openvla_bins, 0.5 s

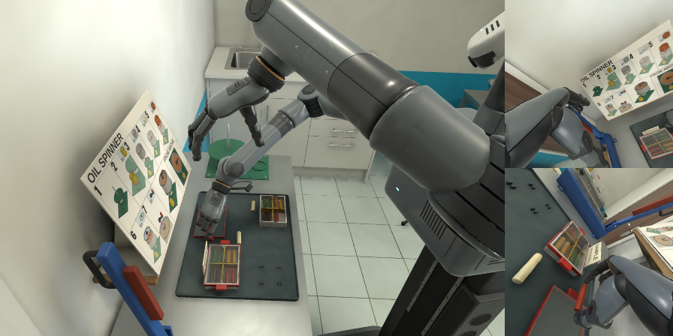R -150 204 1079, -38 75 54, -17 52 -84, 34, tips 17 11 124, 26 78 125, 6 44 73, -13 40 65. L -45 -47 606, -3 81 59, 98 -8 16, 96, tips 17 13 122, 29 -106 123, 6 -107 125, -18 -107 121. Camera 859, 3 -81 -59

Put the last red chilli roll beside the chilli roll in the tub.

214 108 153 128 127 127 85 128 128 128 128 128 128 128 128 128 128 128 128 128 128 128 128 128 128 255 128 128 128 128 128 128 128 128 128 128 128 128
